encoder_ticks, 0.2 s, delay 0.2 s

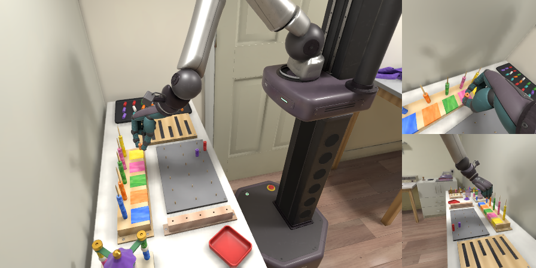R joints 13 49 36 104 77 -48 -28, 613 75 141, 27 21 -94, 61 -79 0, 2, tips 15 34 125, 16 58 126, 7 44 68, -10 41 60, -22 41 54. Torso joints 755. Base. Camera 614 699 611, -23 -78 -59, -96 29 -1
2192,2604,2462,3233,2929,1503,1724,2,15,34,125,16,58,126,7,44,68,-10,41,60,-22,41,54,755,0,0,2048

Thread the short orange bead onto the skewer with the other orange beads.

2034,2677,2489,2979,3148,1268,1688,0,15,40,123,17,53,124,7,44,67,-10,41,60,-21,41,54,755,0,0,2048
